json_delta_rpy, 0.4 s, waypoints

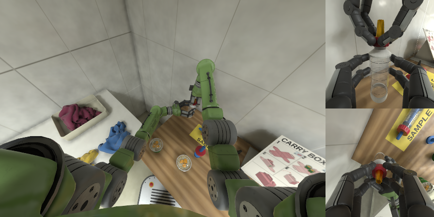R 602 -141 210, 0 0 -100, -100 7 0, 13, tips 20 -15 145, 18 14 146, -18 9 144, -18 -10 144. L 602 -142 149, 27 -96 -1, -96 -27 1, 40, tips 18 28 146, 18 -28 146, -18 -28 146, -18 28 146. Base. Camera 108 9 762, 60 7 -80, 12 -99 0

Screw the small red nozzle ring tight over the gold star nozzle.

{"right": {"position": {"x": -0.3, "y": -0.3, "z": -3.0}, "rotation": {"roll": 0.0, "pitch": 0.0, "yaw": -57.4}, "grip": 0.00, "thumb": {"thumb_x": -1.1, "thumb_y": 5.6, "thumb_z": -2.6}, "index": {"index_x": 1.0, "index_y": -12.2, "index_z": -4.7}, "middle": {"middle_x": 1.0, "middle_y": -2.6, "middle_z": -1.0}, "ring": {"ring_x": 1.0, "ring_y": 4.3, "ring_z": -1.7}}, "left": {"position": {"x": 0.4, "y": -0.2, "z": 1.6}, "rotation": {"roll": -0.4, "pitch": -0.5, "yaw": 6.6}, "grip": 0.20, "thumb": {"thumb_x": 0.1, "thumb_y": -20.8, "thumb_z": -7.0}, "index": {"index_x": 0.0, "index_y": 29.3, "index_z": -10.4}, "middle": {"middle_x": 0.0, "middle_y": 29.1, "middle_z": -10.1}, "ring": {"ring_x": 0.0, "ring_y": -28.8, "ring_z": -10.8}}, "base": {"forward": -0.1, "left": 0.2, "turn_left": 0.0}}
